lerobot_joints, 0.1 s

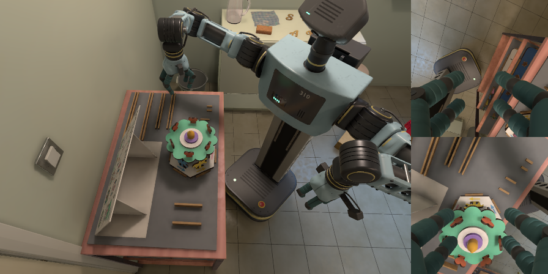R joints 118 78 -86 117 -69 115 60, 360 -334 319, 0 0 -100, -96 30 0, 55, tips 18 -35 131, 19 35 131, -19 35 131, -19 -35 131. L joints 117 68 -86 122 -65 108 34, 359 249 307, 0 0 -100, 91 -41 0, 33, tips 19 25 131, 19 -25 131, -19 -25 131, -19 25 131. Torso joints 732. Base. Camera 717 186 936, -37 -39 -84, -72 69 0
{"right_j1.pos": 118.5, "right_j2.pos": 78.5, "right_j3.pos": -86.2, "right_j4.pos": 116.7, "right_j5.pos": -69.4, "right_j6.pos": 115.1, "right_j7.pos": 60.3, "right_grip.pos": 49, "right_thumb_x.pos": 18.5, "right_thumb_y.pos": -35.4, "right_thumb_z.pos": 131.2, "right_index_x.pos": 18.6, "right_index_y.pos": 35.3, "right_index_z.pos": 131.2, "right_middle_x.pos": -18.6, "right_middle_y.pos": 34.9, "right_middle_z.pos": 131.0, "right_ring_x.pos": -18.6, "right_ring_y.pos": -34.9, "right_ring_z.pos": 131.3, "left_j1.pos": 117.0, "left_j2.pos": 67.6, "left_j3.pos": -86.4, "left_j4.pos": 121.7, "left_j5.pos": -65.5, "left_j6.pos": 108.2, "left_j7.pos": 34.1, "left_grip.pos": 30, "left_thumb_x.pos": 18.6, "left_thumb_y.pos": 24.7, "left_thumb_z.pos": 131.0, "left_index_x.pos": 18.6, "left_index_y.pos": -24.5, "left_index_z.pos": 131.3, "left_middle_x.pos": -18.6, "left_middle_y.pos": -25.2, "left_middle_z.pos": 131.1, "left_ring_x.pos": -18.6, "left_ring_y.pos": 24.7, "left_ring_z.pos": 130.8, "t1.pos": 732.3, "forward.pos": 0.0, "left.pos": 0.0, "turn_left.pos": 0.0}

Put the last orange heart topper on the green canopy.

{"right_j1.pos": 120.8, "right_j2.pos": 79.0, "right_j3.pos": -88.7, "right_j4.pos": 116.1, "right_j5.pos": -69.9, "right_j6.pos": 115.4, "right_j7.pos": 58.9, "right_grip.pos": 49, "right_thumb_x.pos": 18.5, "right_thumb_y.pos": -34.9, "right_thumb_z.pos": 131.1, "right_index_x.pos": 18.6, "right_index_y.pos": 35.5, "right_index_z.pos": 131.3, "right_middle_x.pos": -18.6, "right_middle_y.pos": 34.6, "right_middle_z.pos": 131.0, "right_ring_x.pos": -18.6, "right_ring_y.pos": -34.5, "right_ring_z.pos": 131.3, "left_j1.pos": 116.9, "left_j2.pos": 67.6, "left_j3.pos": -86.4, "left_j4.pos": 121.7, "left_j5.pos": -65.5, "left_j6.pos": 108.2, "left_j7.pos": 34.1, "left_grip.pos": 30, "left_thumb_x.pos": 18.6, "left_thumb_y.pos": 24.4, "left_thumb_z.pos": 131.1, "left_index_x.pos": 18.6, "left_index_y.pos": -24.8, "left_index_z.pos": 131.3, "left_middle_x.pos": -18.6, "left_middle_y.pos": -25.4, "left_middle_z.pos": 131.1, "left_ring_x.pos": -18.6, "left_ring_y.pos": 24.0, "left_ring_z.pos": 130.4, "t1.pos": 732.6, "forward.pos": 0.0, "left.pos": -0.1, "turn_left.pos": 0.0}
